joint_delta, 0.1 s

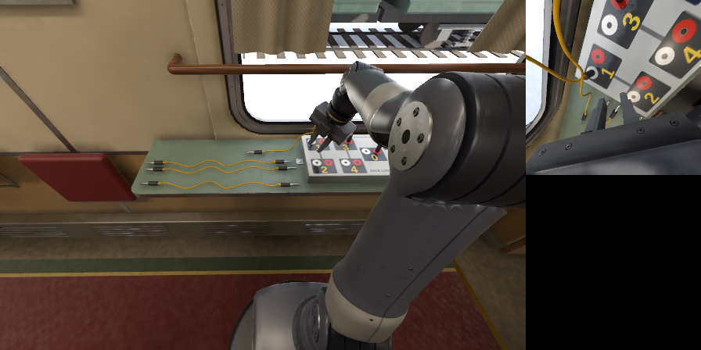R joints 8 19 85 15 68 33, 509 -10 88, 20 21 -96, -68 -67 -28, 26. Torso joints 299. Base. Head 0 50. Camera 18 153 521, 65 0 -76, 0 -100 0

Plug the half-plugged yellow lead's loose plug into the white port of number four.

R510514489555545544500
